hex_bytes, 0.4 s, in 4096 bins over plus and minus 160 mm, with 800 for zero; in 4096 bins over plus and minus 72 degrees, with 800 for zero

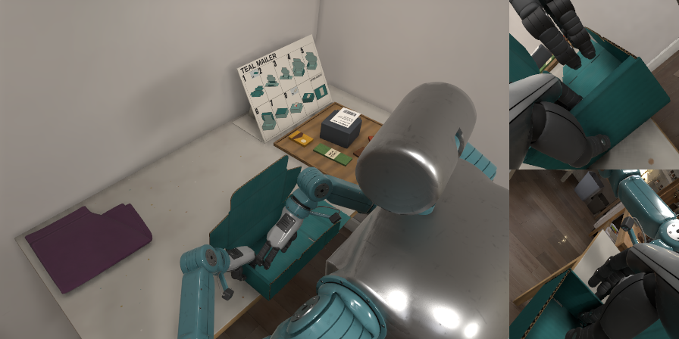R 54 887 637, -17 99 2, -68 -10 -72, 59, tips 15 10 125, 21 84 126, 4 84 125. L -24 966 633, 10 99 10, -68 14 -72, 3, tips 16 -39 122, 19 -57 124, 5 -58 122. Base. Camera 1818, 0 67 74, 100 0 0

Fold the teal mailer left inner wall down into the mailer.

7F283E8288047FD80A62880080080080080080080080080080680180C7FF802809FFA800800800800800800800800800800800800
